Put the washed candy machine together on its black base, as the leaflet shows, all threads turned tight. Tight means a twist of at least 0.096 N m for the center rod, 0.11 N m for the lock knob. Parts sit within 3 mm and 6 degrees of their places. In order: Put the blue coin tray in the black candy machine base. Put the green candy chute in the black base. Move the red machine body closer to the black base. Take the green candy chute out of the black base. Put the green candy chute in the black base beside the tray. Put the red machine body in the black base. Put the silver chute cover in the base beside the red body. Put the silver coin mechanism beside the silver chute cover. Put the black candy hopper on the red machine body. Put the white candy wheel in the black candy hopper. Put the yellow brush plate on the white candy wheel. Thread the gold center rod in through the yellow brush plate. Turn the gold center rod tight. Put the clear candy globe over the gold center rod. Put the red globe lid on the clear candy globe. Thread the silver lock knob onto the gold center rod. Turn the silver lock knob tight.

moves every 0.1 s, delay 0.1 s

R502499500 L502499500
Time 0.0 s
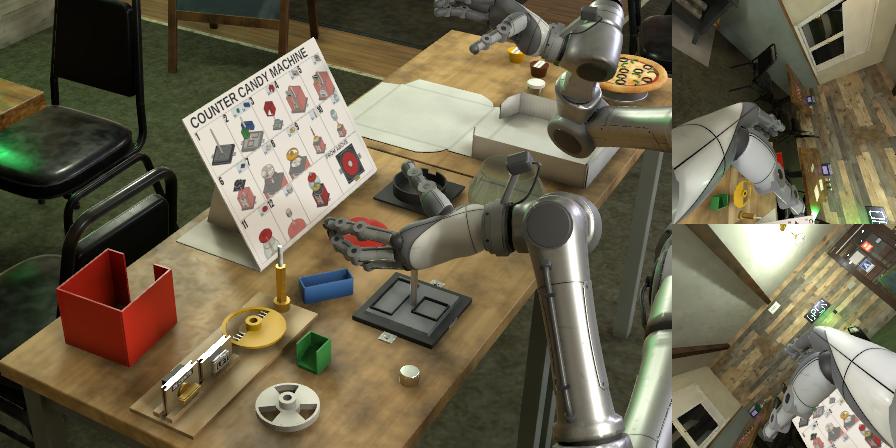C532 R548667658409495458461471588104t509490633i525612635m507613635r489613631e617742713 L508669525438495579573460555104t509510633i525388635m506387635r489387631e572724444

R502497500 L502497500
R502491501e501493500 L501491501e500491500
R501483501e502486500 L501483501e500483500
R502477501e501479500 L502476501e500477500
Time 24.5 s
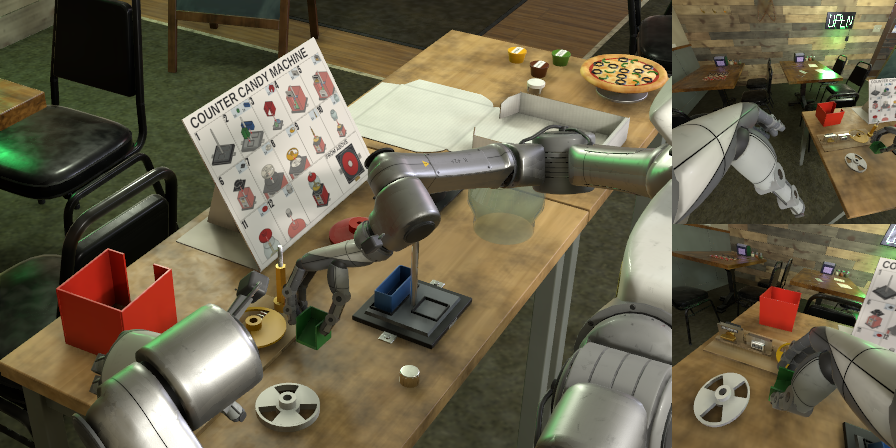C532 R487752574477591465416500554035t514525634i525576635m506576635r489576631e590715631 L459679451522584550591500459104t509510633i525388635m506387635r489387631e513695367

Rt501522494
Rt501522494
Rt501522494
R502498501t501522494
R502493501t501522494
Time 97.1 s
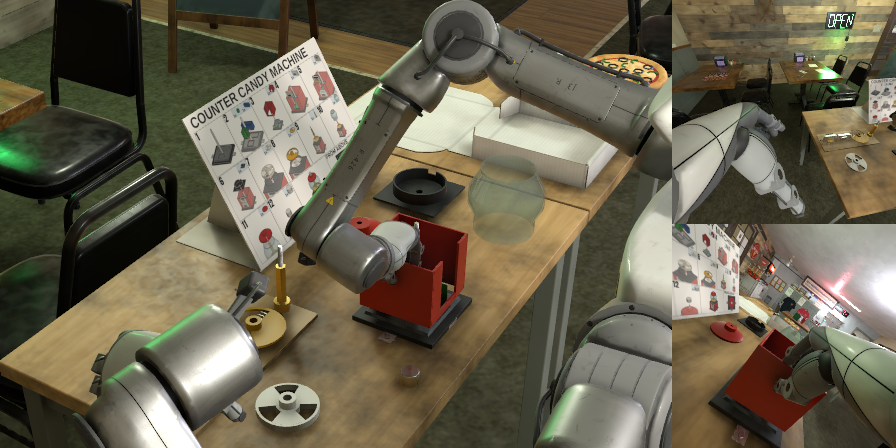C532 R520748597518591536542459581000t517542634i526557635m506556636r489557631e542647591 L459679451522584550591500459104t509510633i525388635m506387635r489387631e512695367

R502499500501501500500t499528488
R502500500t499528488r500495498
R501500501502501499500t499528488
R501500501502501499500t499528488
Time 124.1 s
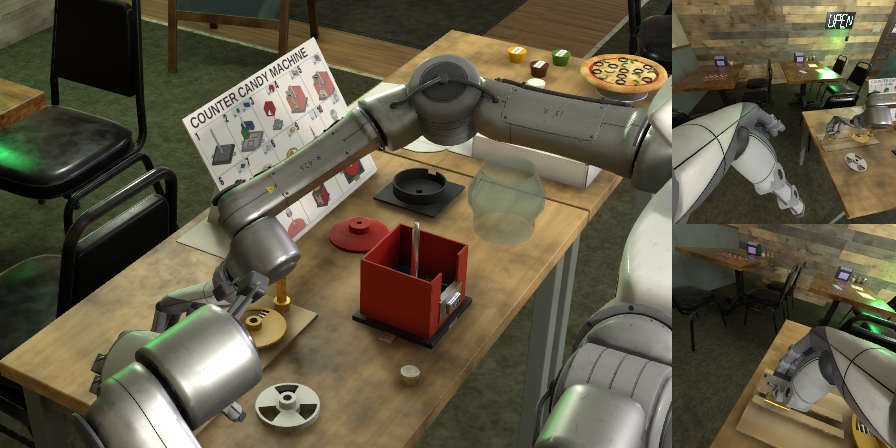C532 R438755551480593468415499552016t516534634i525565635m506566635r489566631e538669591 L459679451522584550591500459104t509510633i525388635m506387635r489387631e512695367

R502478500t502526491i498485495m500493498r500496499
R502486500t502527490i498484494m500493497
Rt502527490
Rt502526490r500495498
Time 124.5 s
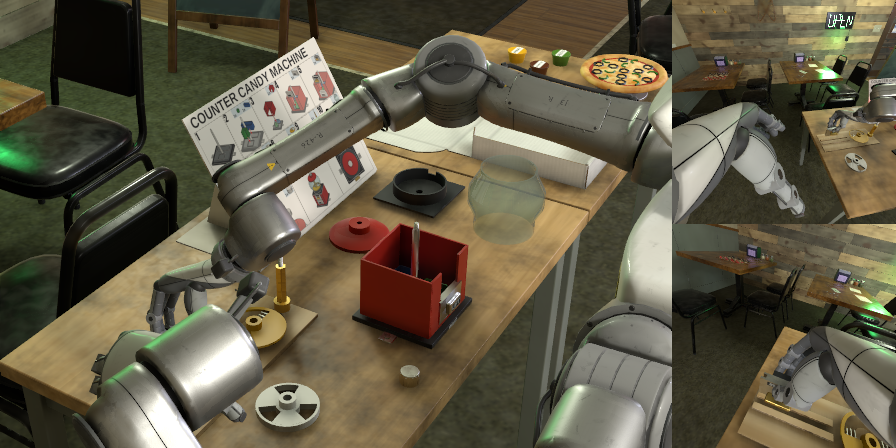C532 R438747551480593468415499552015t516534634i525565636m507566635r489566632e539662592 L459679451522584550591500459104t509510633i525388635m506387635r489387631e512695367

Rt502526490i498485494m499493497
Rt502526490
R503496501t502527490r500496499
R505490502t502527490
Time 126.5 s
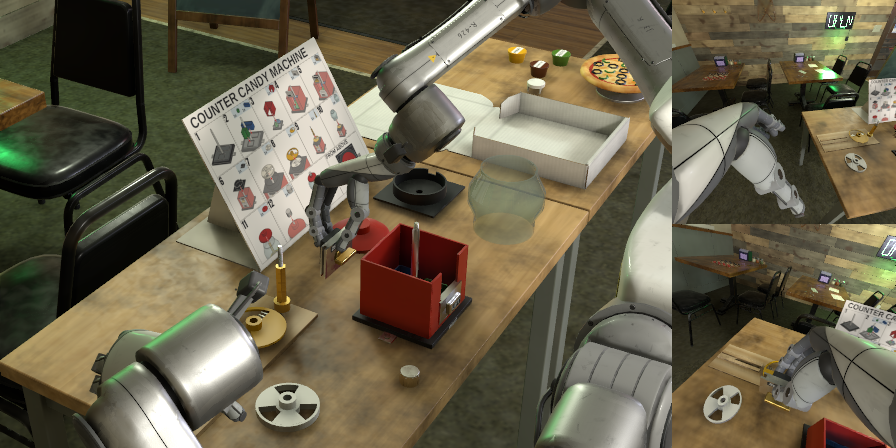C532 R498720581480593468415500553015t516534634i525565635m506566635r488565631e589632627 L459679451522584550591500459104t509510633i525388635m506387635r489387631e512695367

R548500522t502526490e549500513
R548501522500500499500t502526490e552503512
R548502522t502526490e553505509
R549504522t502526490e554507506
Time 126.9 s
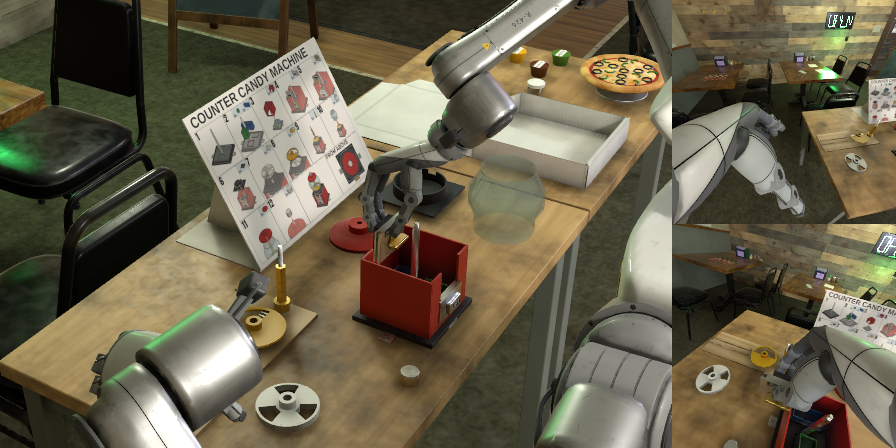C532 R518720590481593467415501553015t516534634i525565635m506566635r488565631e611632634 L459679451522584550591500459104t509510633i525388635m506387635r489387631e512695367

R546507521500500498500t501526490
R542512519t501526490
R534516516t501526490
R524518511t501526490
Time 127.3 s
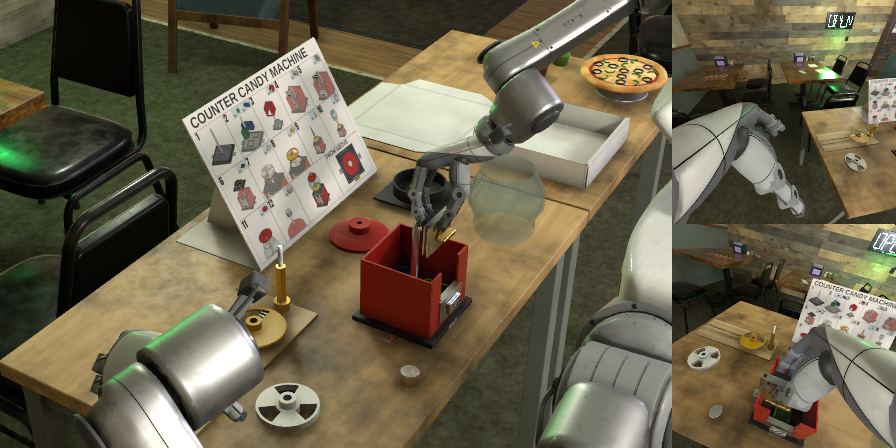C532 R536724599482593468415502553015t516534634i525565635m506566635r488565631e634636636 L459679451522584550591500459104t509510633i525388635m506387635r489387631e512695367

R514517506t501526490
R506513502t501526490
R502507501t501526490
R502502500t501526490
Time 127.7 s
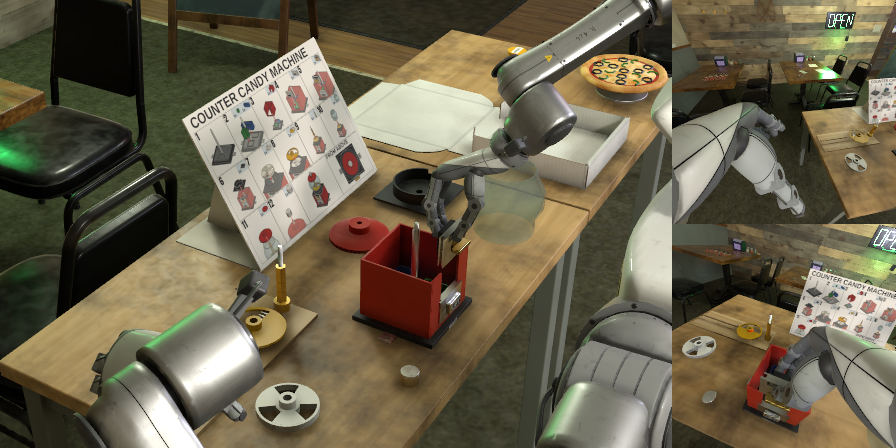C532 R541731601482593467415503553015t516534634i525565635m506566635r488565631e640640637 L459679451522584550591500459104t509510633i525388635m506387635r489387631e512695367

Rt501526490
Rt501526490
R501499500t501526490
Rt501526490
Rt501526490
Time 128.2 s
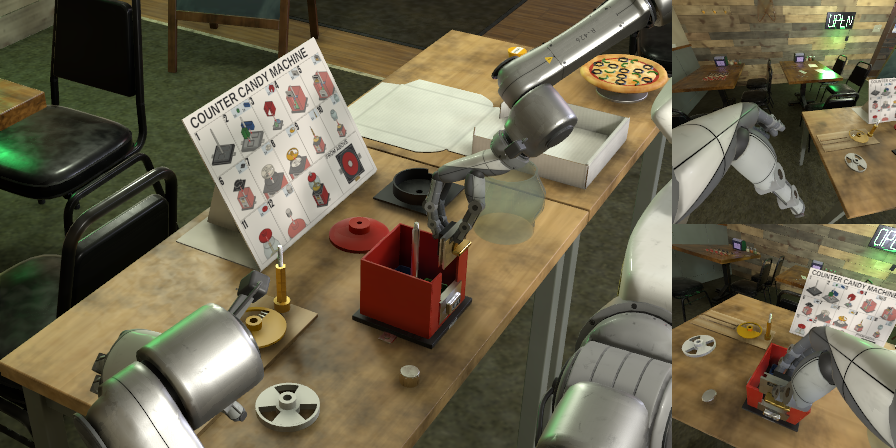C532 R541731601482593467415503553015t516534634i525565635m506566635r488565631e639640637 L459679451522584550591500459104t509510633i525388635m506387635r489387631e512695367

R500500500t501526490
Rt501526490
Rt501526490
Rt501526490
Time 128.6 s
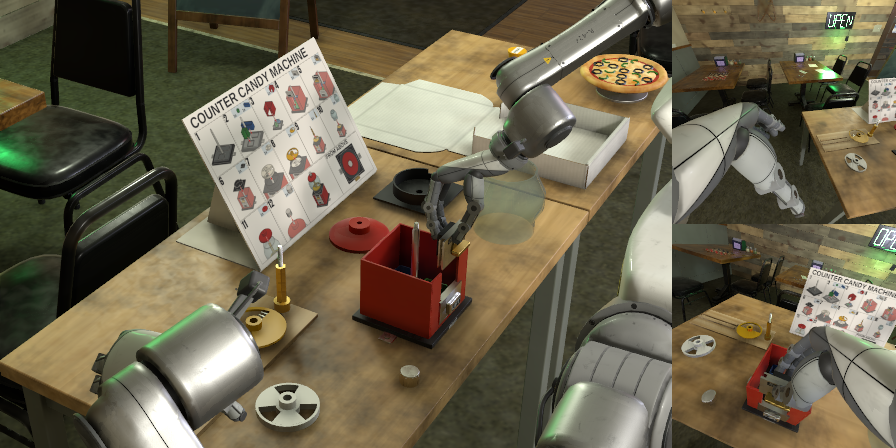C532 R541732602482593467415503553015t516534634i525565635m506566635r488565631e639640637 L459679451522584550591500459104t509510633i525388635m506387635r489387631e512695367

Rt501526490
Rt501526490
R501500500t501526490
R501501500500499500500t501526490
R501502500t501526490
R501503500t501526490i498486495
R501505500t500526490
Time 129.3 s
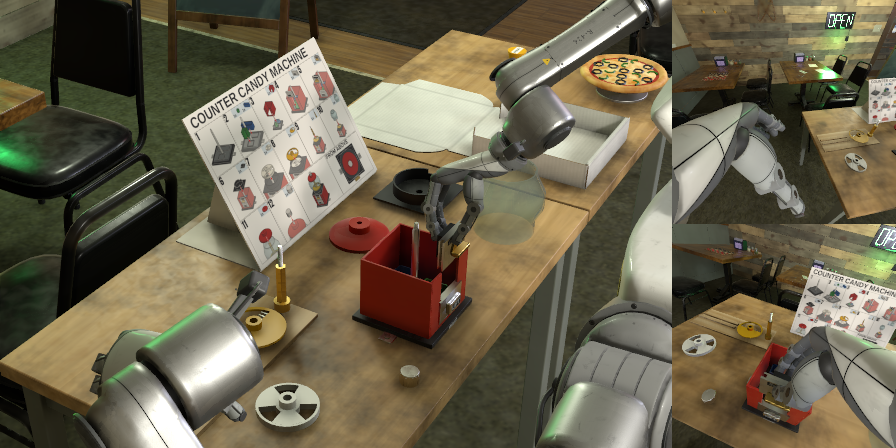C532 R541733602483593467415503552015t516534634i525565635m506566635r488565631e638641637 L459679451522584550591500459104t509510633i525388635m506387635r489387631e512695367

R501506500t500526490
R501508500t500526490
R501509500t500525491
R501511500500500500500t500525491
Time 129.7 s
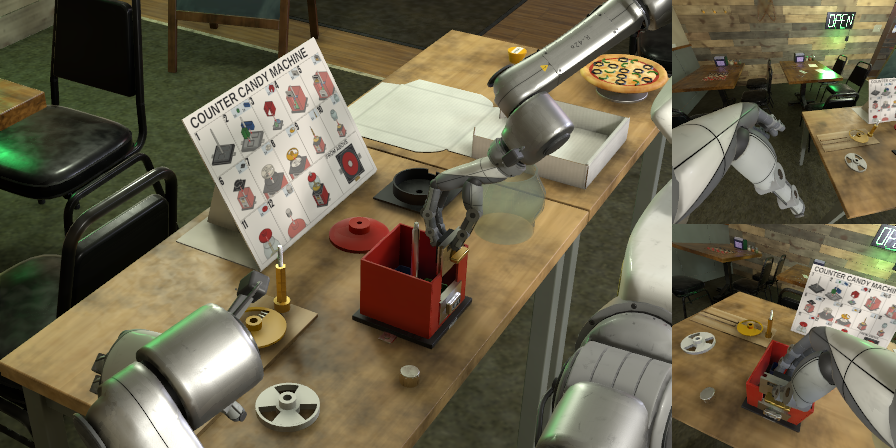C532 R541736602483593467415503552015t516534634i525565635m506566635r488565631e637642638 L459679451522584550591500459104t509510633i525388635m506387635r489387631e512695367

R501513500t500525491r501495498
R501514500t500525491
R501513500t500525491
R502512500t500525491e491504502
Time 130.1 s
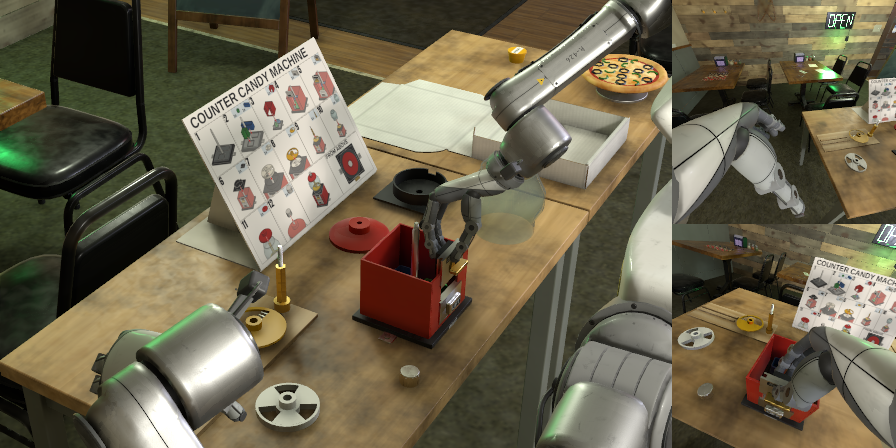C532 R540742602483593467415503552015t516534634i525565635m506566635r489565631e634645639 L459679451522584550591500459104t509510633i525388635m506387635r489387631e512695367

R502510499t500525491e492503502
R501508499t500525491r500496498
R501506500t500525491
R501505501t500525491
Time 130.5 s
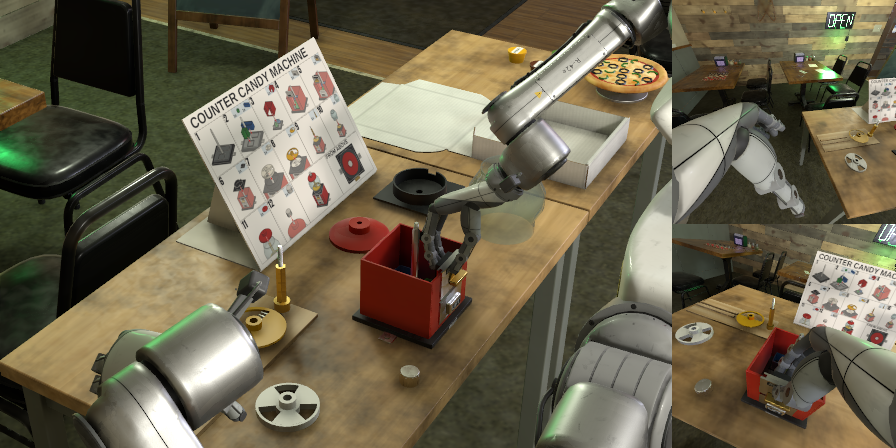C532 R540746601483593467415503552015t516534634i525565635m506566635r489565631e631647640 L459679451522584550591500459104t509510633i525388635m506387635r489387631e512695367

R501503500t500525491
R501501500t500525491r500496499
Rt500525491
Rt500525491
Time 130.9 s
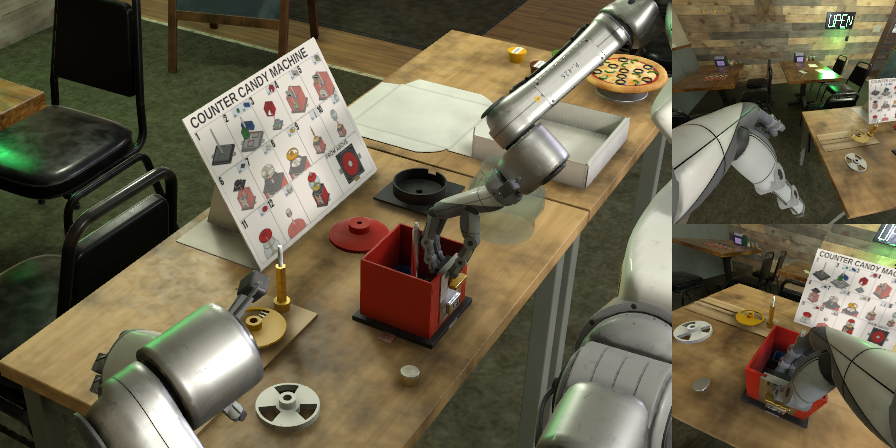C532 R540748602483593467415503552015t516534634i525565635m506566635r489566631e630648641 L459679451522584550591500459104t509510633i525388635m506387635r489387631e512695367

Rt500525491
Rt500519494i499489497m500495498r500497499
Rt500507498i499496499m500498499r500499500
Rt500499500i500501500m500501500r500501500
R501499500
Ri500501500m500501500r500501500
R501498500t500499500i500501500m500501500r500501500
Rt500498500i500503500m500503500r500503500
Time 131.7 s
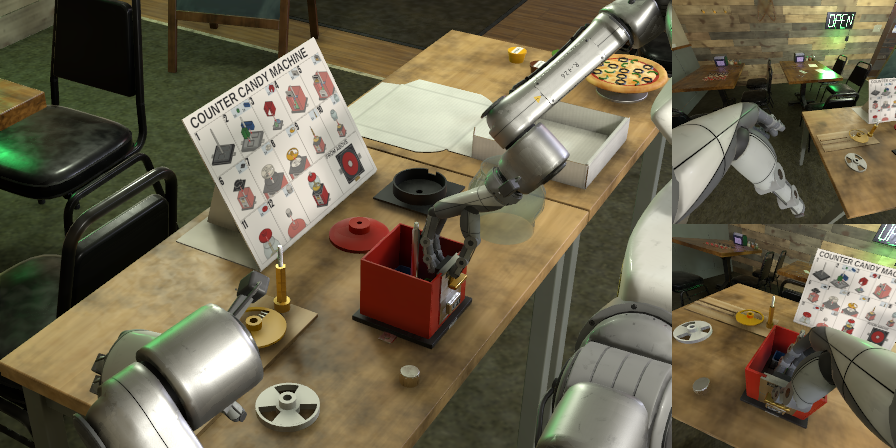C532 R540748602483593467415503552019t515532634i525567636m506567635r489567631e630648641 L459679451522584550591500459104t509510633i525388635m506387635r489387631e512695367

R501498500t499494499i500508499m500506500r500507500
R501497500t499492500i500510500m500509500r500510500
R501494500t499494500i500507500
R502490500
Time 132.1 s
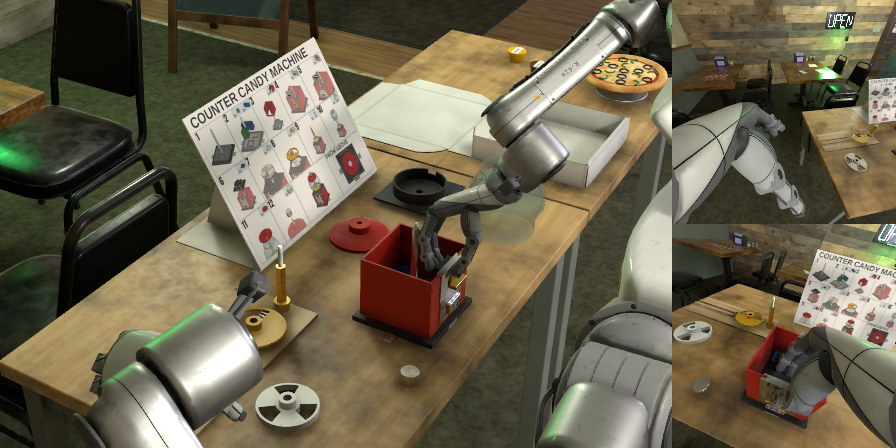C532 R540747602483593467415503552031t515527634i525574635m506573635r489574631e631648640 L459679451522584550591500459104t509510633i525388635m506387635r489387631e512695367

R501480500i500503500
R501470500
R501464500i500501500
R501462500t500501500
